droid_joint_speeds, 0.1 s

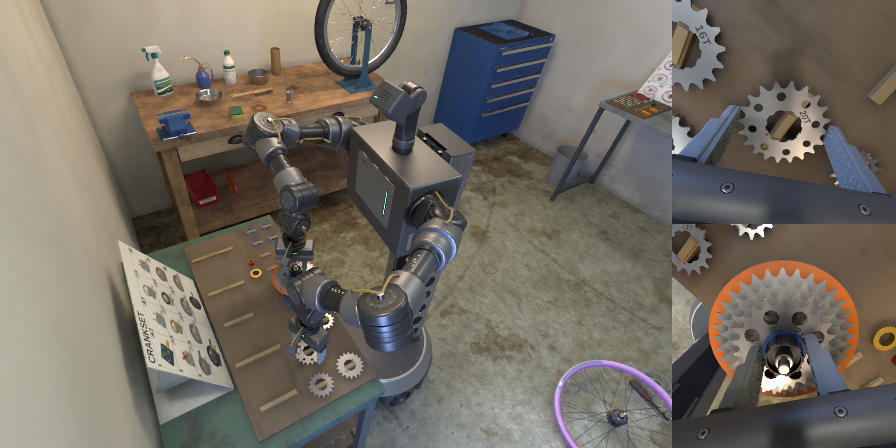R joints 110 -9 -105 101 -68 16 135, 415 56 968, 0 0 -100, 91 -42 0, 41. L joints 103 38 -121 117 -65 0 10, 462 276 881, 0 -1 -100, 42 -91 1, 83. Torso joints 721. Base. Camera 673 812 1905, -34 -65 -68, -91 42 4

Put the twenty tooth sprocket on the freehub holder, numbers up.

[0.00, 0.00, 0.00, 0.00, 0.00, 0.00, 0.00, 0.52, 0.00, 0.00, 0.00, 0.00, 0.00, 0.00, 0.00, 0.36, 0.000, 0.000, 0.000, 0.00]
